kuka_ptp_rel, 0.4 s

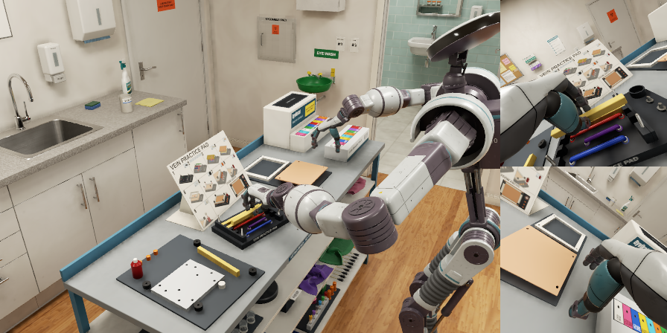R joints 68 65 -64 123 -138 71 -120, 632 -272 131, 0 0 -100, 100 -1 0, 100, tips 22 -2 153, 30 119 155, 6 119 154. L joints 52 77 -62 115 7 -23 74, 674 358 101, 43 -15 -89, -87 20 -46, 11, tips 21 -42 153, 34 -72 155, 9 -74 154. Torso joints 531. Base. Camera -117 1633 1023, 48 -76 -44, -85 -52 -3

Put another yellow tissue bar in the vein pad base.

R: PTP_REL {A1 0.00, A2 -0.05, A3 -0.01, A4 -0.10, A5 0.02, A6 -0.03, A7 -0.05}
R: GRIP(100.1)
L: PTP_REL {A1 -1.32, A2 -0.65, A3 0.68, A4 -0.72, A5 -1.98, A6 0.56, A7 1.22}
L: GRIP(0.0)
